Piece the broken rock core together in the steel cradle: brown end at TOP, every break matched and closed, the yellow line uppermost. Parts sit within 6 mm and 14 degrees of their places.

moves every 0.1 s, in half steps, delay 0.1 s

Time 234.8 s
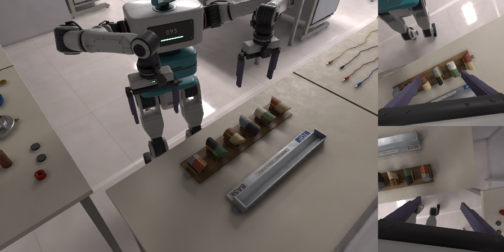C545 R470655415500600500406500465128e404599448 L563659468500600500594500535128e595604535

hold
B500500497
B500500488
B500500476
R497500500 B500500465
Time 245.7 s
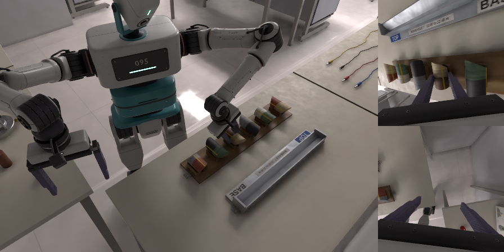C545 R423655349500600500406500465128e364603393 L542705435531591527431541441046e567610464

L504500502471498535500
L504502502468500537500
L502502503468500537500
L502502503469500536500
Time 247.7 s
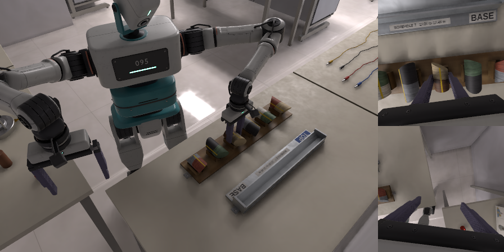C545 R423655349500600500406500465128e364603393 L543707435500600500425500434048e580622498

L499502506501500502490
L501502504500500500490
L501502504502500499490
hold
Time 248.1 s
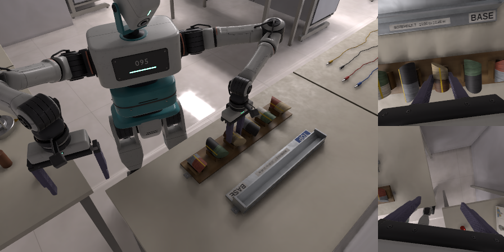C545 R423655349500600500406500465128e364603393 L543707435500600499425500434048e580622498

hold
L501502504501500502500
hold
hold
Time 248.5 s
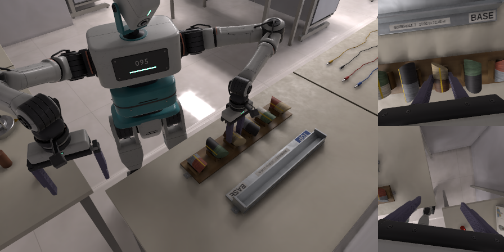C545 R423655349500600500406500465128e364603393 L543707435500600499424499434048e580622498

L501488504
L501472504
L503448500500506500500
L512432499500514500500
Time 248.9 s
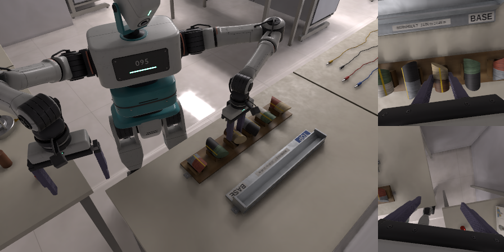C545 R424655350500600500406500465128e365603393 L543703436500600500424500435048e580622499

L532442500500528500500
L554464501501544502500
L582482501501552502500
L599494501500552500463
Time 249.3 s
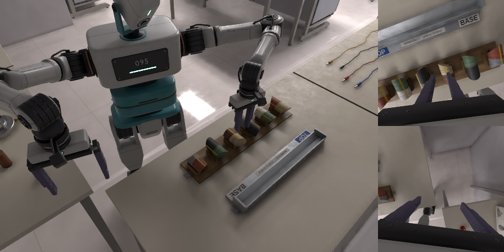C545 R423655350500600500406500465128e364603393 L552692435499600500410499457038e580621504

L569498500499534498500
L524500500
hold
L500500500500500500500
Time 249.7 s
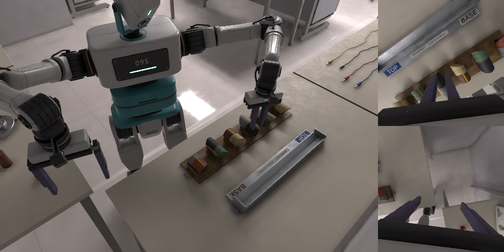C545 R423655350500600500406500465128e364603393 L564691436499600500403499476012e580624509

hold
L493500500500492500540
L473502500500476500540
L447506498500462500540
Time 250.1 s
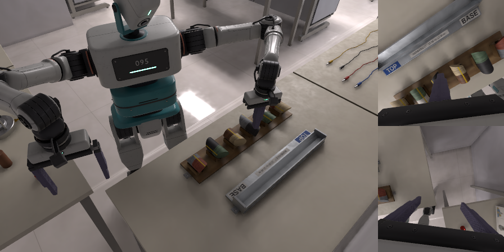C545 R424655350500600500406500465128e364603393 L563691436499600499404499471000e580624509

L418508499502450499540
L412510501502450499539
L431508500500462500500
L458504500500476500500
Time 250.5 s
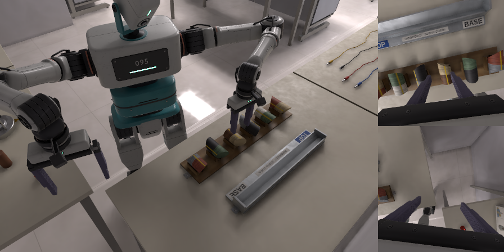C545 R423655349500600500406500465128e365603393 L545693435500600500422500438062e580621501

hold
L496500501
hold
L500500500
L502506499
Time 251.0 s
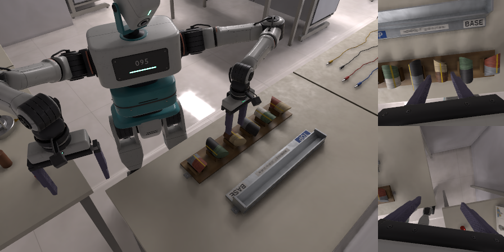C545 R424655350500600500406500465128e365603393 L542693436500600500425500434062e580621500

L502516499
L500530500502500499500e498500487
L500542497503502498500e499498481
L500546497503502498500
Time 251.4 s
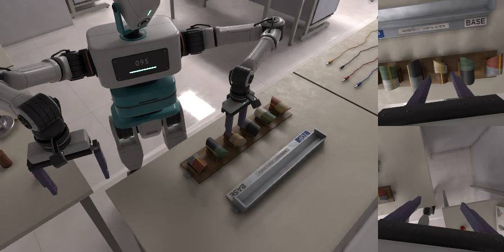C545 R424655350500600500406500465128e364603393 L543698435501600501424501435062e580621498

L502542499
L503530500499500498460
L500518500499500498460
L500510500500500500460
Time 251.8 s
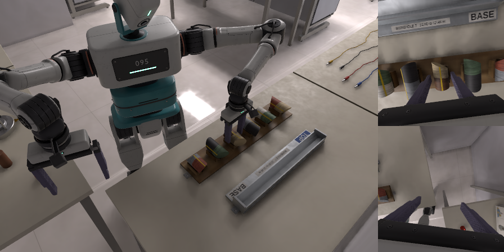C545 R424655350500600500406500465128e364603393 L543706435502600502424503435062e580622496

L500504500
L500502500500500500460
L501502502500500500490
L501502502500500500490
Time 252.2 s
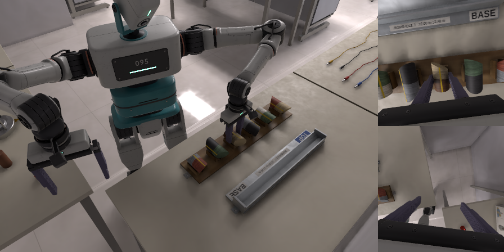C545 R423655350500600500406500465128e364603393 L543707435502600502424503435047e580623496

L501502502500500500490
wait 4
L501488502
L501472502
L503448498500504500500
L510430497500512500500
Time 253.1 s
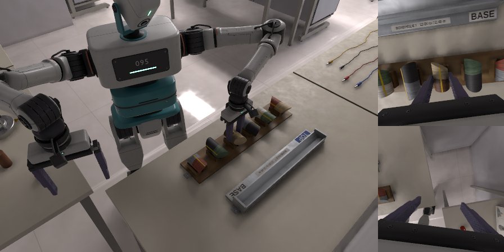C545 R424655350500600500406500465128e365603393 L543705435502600502424503435047e580622497

L530438498500528500500
L556460500500546500500
L583480500500552503500
L600490500498552501500e499512537
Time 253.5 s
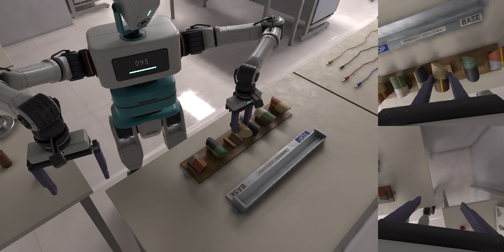C545 R423655350500600500406500465128e364603393 L552692435502600501409502458047e580622505

L608494500500554500500e499506530
L612496499500554500500
L615498500500554500500
L615498500499554498500
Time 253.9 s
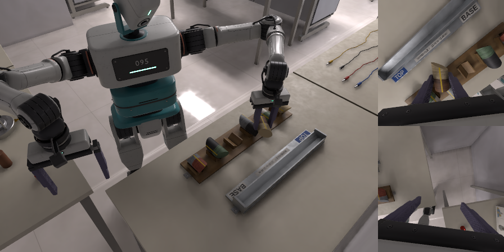C545 R423655349500600500406500465128e364603393 L577691435500600501400500497047e580624509

L612498499499554498500
L612500499500554500500
L614502498500554500500
L611502498499554498500e500486461
